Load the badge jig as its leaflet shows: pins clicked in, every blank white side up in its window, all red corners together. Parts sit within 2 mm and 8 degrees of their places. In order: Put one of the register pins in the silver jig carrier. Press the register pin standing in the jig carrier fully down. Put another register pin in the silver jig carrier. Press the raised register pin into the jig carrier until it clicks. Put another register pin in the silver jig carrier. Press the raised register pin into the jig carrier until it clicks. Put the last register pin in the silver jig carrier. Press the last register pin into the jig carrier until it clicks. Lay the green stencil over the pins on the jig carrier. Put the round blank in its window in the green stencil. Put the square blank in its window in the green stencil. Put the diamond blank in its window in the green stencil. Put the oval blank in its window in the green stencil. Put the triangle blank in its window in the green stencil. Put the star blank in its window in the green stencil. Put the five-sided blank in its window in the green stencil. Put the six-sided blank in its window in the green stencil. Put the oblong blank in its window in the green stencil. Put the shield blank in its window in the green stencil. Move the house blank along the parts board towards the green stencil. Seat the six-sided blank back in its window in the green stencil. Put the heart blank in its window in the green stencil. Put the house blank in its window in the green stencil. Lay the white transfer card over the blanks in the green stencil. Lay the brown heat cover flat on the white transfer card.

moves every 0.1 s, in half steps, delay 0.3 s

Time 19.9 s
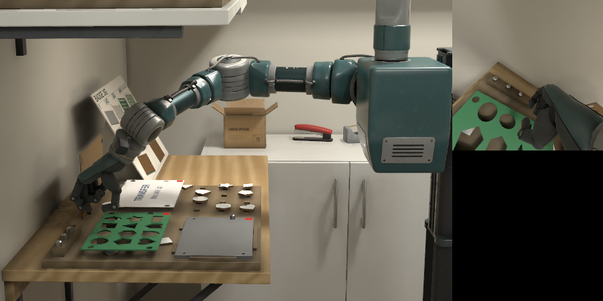C514 R426629637501600500401501512010t517529606i518565608m506544574r490541566l479539559e502565698

R493514495
R501508499
R504504499
hold
hold
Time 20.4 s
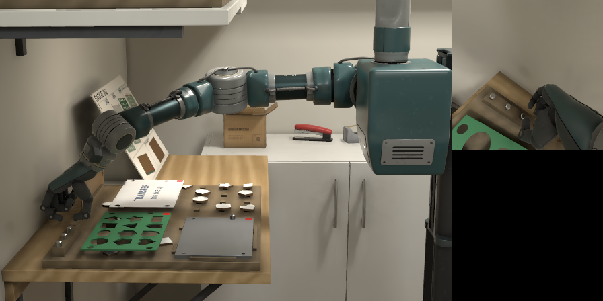C514 R414633633500600500400500505010t517529606i518565608m506544574r490541566l479539559e501571687

hold
R501506499
R501514499499500501500
R501522499
R503522500
R503516497
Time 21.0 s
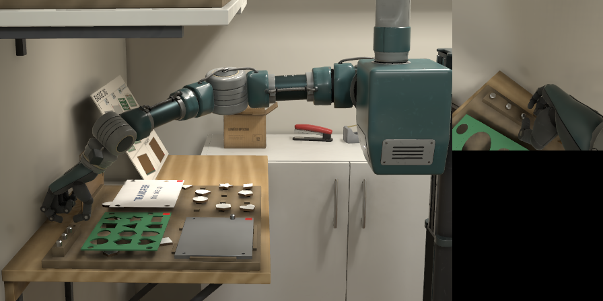C514 R414634633500600500400500505010t517529606i518565608m506544574r490541566l479539559e501571687

R503510497
R503506497
hold
hold
hold
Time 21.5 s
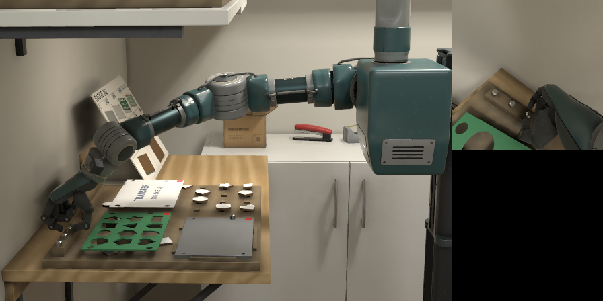C514 R414639633499600500400499505010t517529606i518565608m506544574r490541566l479539559e501574686

Rt500504500i500495500
hold
hold
Rt500502500i500499500
Rt500502500
Rt500501500
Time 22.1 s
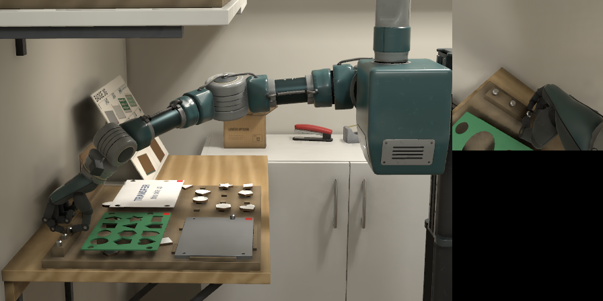C514 R414639633499600500400499505006t517532606i518562608m506544574r490541566l479539559e501574686

Rt501499499i501497498r500500499
Rt501500499i501495498m500500498r500500497l500501498
Rm500500497l501500497
Rt500503499i500496499m500500497r500500497l501500497
Rt500504499i500496499m500500497r500500497l501501498
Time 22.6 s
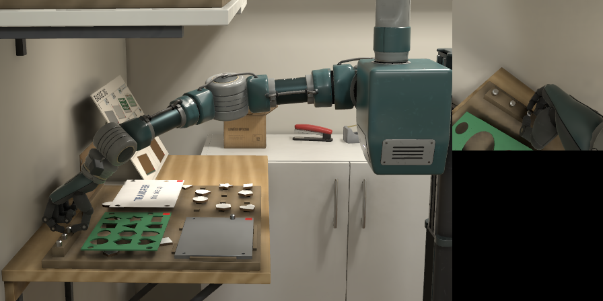C514 R414639633499600500400499505004t518533606i518560607m506544574r490541566l479539559e501574686

Rm500500497l500500498
Rt500504499i501496499m500500497r500500497l500500498
Rt500505498m500500497r500500497l500500498
Ri501495498m500500497l500501498
Rm500500497r500501497l500501498
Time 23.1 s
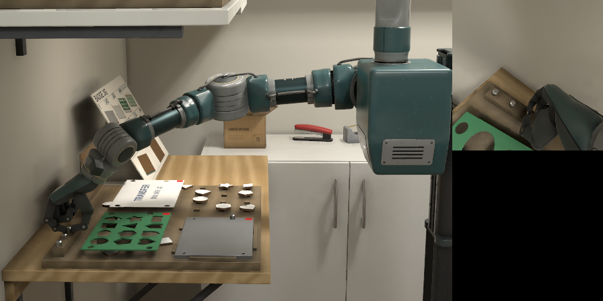C514 R414639633499600500400499505001t518534606i519557607m506544569r490541561l479540555e501574686

Rt500504499i500496499m500500497l500501498
Rt500503499i500497499m500501498
Rm500501500r499501500
R503496500m500500501l500500501
R504492499m500500502r499501501
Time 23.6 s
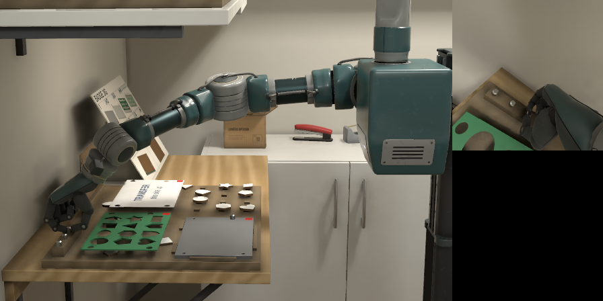C514 R414639633499600500400499505001t518534606i518557608m507544564r491541557l478541552e501574686

R504484499
R508476500500498500500
R524472508i501496498
R543472518e506474551
R571480531m500500499e510468574
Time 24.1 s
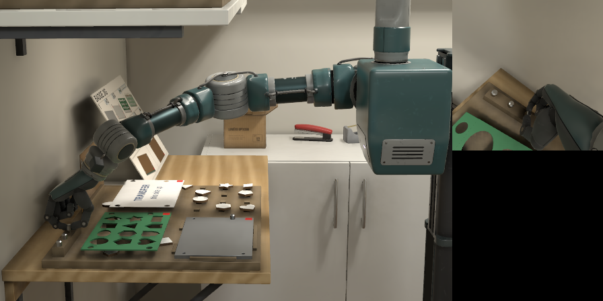C514 R414637634499600500400499505001t518534606i518557608m507544566r490542558l478541553e501574687

R591490539t501504498r500500499l501500499
R607498547t501505498i501495498m500500498r500501498
R612500550t501506497i501494497l500501499
R615504550l500501499e538490587
R616504549t501507497i501493496m500501499e540490577
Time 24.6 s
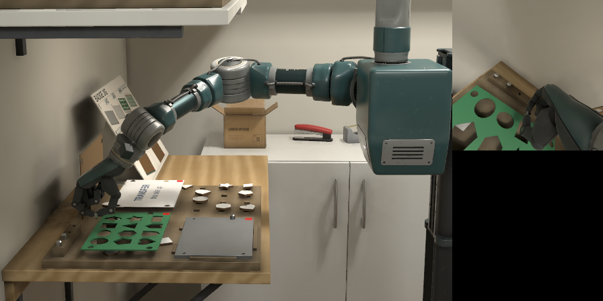C514 R430632641498600499400498504001t518534606i519557608m507544565r490542558l478541552e504567703

R616504549e545494577
R615504550r500500499e549498572
R607508547e546500561
R593512540
R569518529
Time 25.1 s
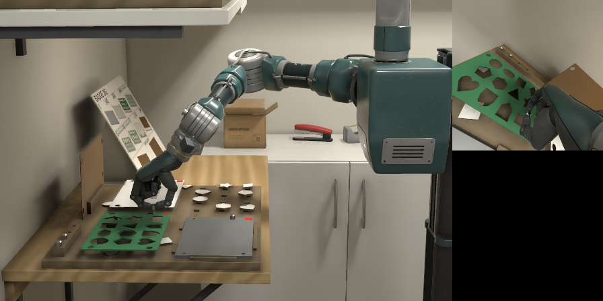C514 R461633655498600499400498504002t518534606i519557608m507545563r490543556l478542551e515564727

R549522518
R525520507i501494497
R508514500t500504499i500496498
R503508497501502499500t500503499m500499501r500500501
Rm500499502l501499501
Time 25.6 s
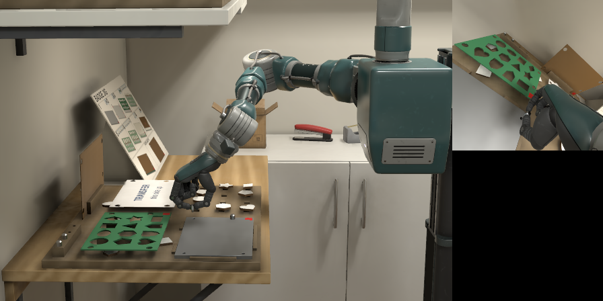C514 R480637663499600499400499504002t518534606i519557608m507545563r490543556l478542551e525566740

R501500499r500499502l501499502
hold
hold
Rt501504498i501496498
hold
hold
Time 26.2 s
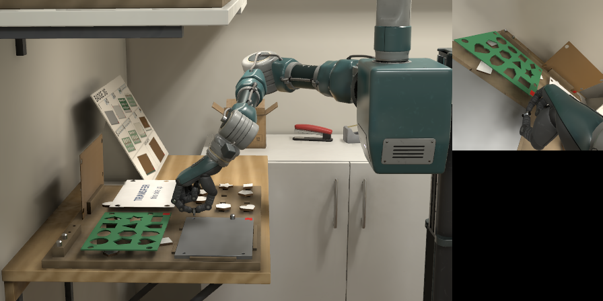C514 R480639663499600500400499505001t518534606i518557608m507544565r490542558l479541553e525567740

R501502499500498500500l500500499
R500504497m500500499r500501499
R500508497t500505498
R500508497i500495497r500501499
R501508499i501495497r500500499l500501499
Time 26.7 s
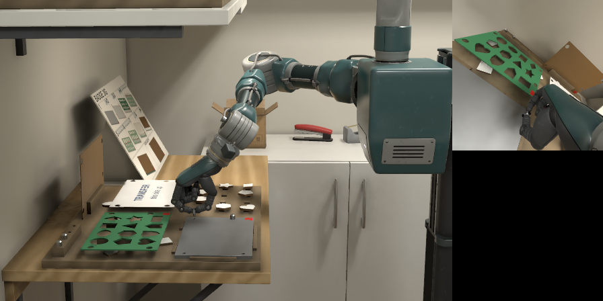C514 R480639663500600500400500504001t518534606i519557608m507544565r490542558l478541553e525567740

Rm500500499
R503502497
R503502497t501504499i501496498
Rm500500501l501500501
Ri501495498
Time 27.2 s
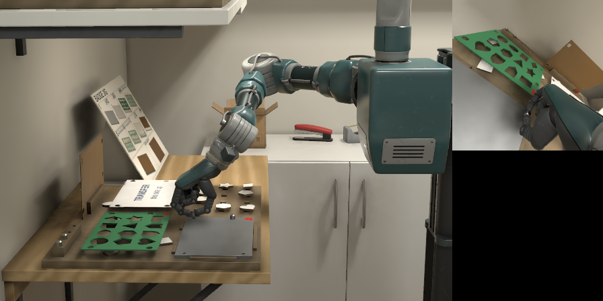C514 R479641663499600500400499504001t518534606i519557608m507544564r490542557l478542551e524569740

Rt501506498i501494497
R503504497t501509496i501491495
R503506497t501511494i501489493m500500499l500500499
R503508497t501512494
R501510499i502488493r500501499
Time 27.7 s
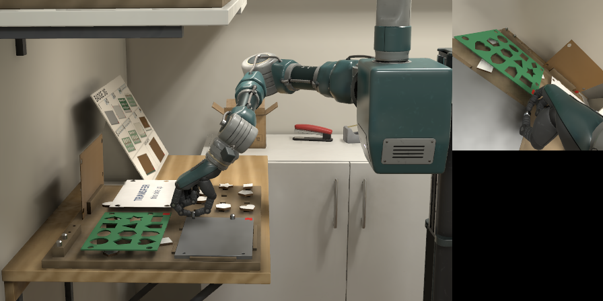C514 R479641663500600500400500504001t518534606i519557608m507544564r490542557l479542552e524569740

hold
Rm500501499
hold
hold
R503502497t503508496i494493495
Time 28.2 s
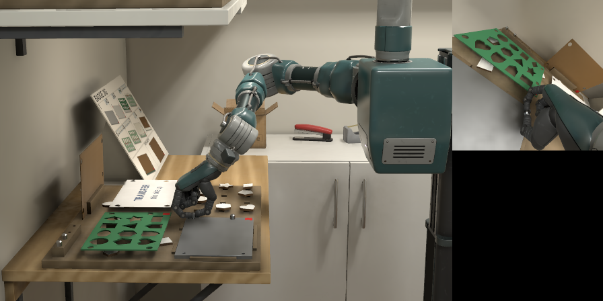C514 R480642664500600500400500504000t516535605i526554607m507544563r490543556l478542551e524569739

R501500499t501503499i496497498
R501496499t500499500i501499500
R503492500t500498500i505499499
R506484500t500497501i504500499e503486503
R510478499t500497500i502502499
